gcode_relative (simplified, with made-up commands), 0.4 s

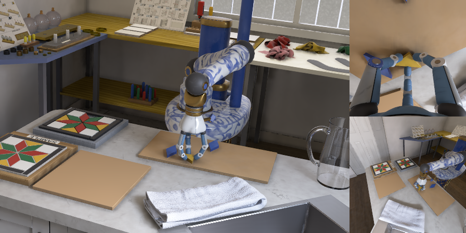R 582 150 30, 0 0 -100, 86 51 0, 27, tips 0 -21 147, 19 10 147, -18 11 147. Base. Camera 2135 602 789, -88 -29 -36, -34 94 7

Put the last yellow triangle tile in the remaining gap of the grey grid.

G91 G1 X0.1 Y0.2 Z7.5 A0.0 B0.0 C0.0 S12.0
